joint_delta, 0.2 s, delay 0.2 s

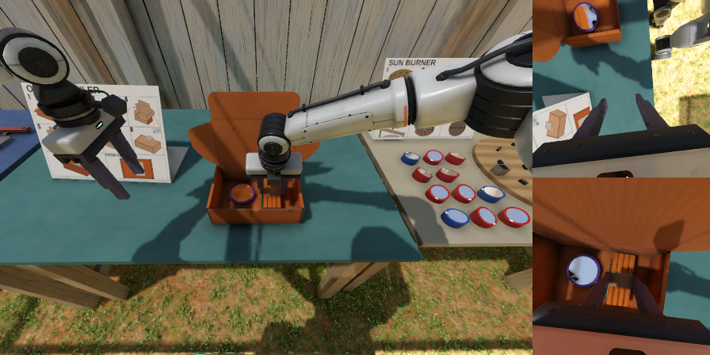R joints 102 8 -120 88 88 -60 81, 521 -18 43, 26 0 -97, 0 -100 0, 52. L joints 121 58 -121 103 105 -83 -50, 450 320 162, 0 0 -100, -100 0 0, 67. Torso joints 363. Base. Head 0 48. Camera 149 0 510, 67 0 -74, 0 -100 0

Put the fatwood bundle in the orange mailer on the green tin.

R499500499500499501501515 L500500500500500500500465 B500500500 E499499
